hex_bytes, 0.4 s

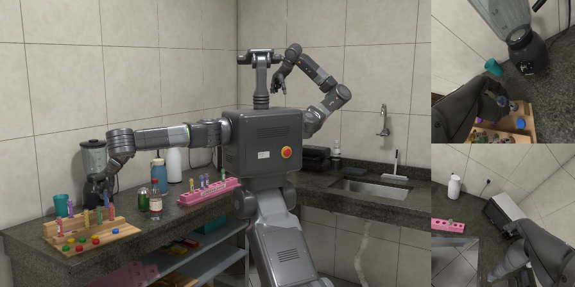R 321 142 2063, 0 100 0, -40 0 92, 96, tips 15 -12 123, 21 106 124, 4 106 125, -13 107 122, -28 104 102. L -494 558 1691, 0 100 0, 94 0 -35, 13, tips 15 -33 125, 24 -60 126, 6 -62 125, -10 -40 63, -21 -39 56. Base. Camera 681, 0 19 98, 100 1 0

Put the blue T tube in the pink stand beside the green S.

8008008008008008000008008008008008008008008008008008008008008008008488225637E27E781EFEA8008008008008008008008008008018017DB7F87FC7E8800800800
